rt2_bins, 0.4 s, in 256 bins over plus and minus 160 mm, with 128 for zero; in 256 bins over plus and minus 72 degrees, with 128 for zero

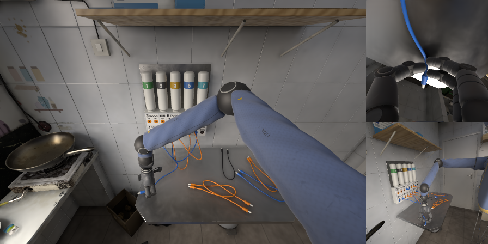R 594 276 11, -5 7 -100, -82 -58 0, 0, tips 0 -13 158, 15 7 160, -15 10 160. Base. Head 7 31. Camera 147 11 775, 85 11 -52, 13 -99 0

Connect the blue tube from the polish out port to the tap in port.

0 128 128 156 128 128 128 255 128 128 128 128 128 129 128 128 128 128 128 128 128 128
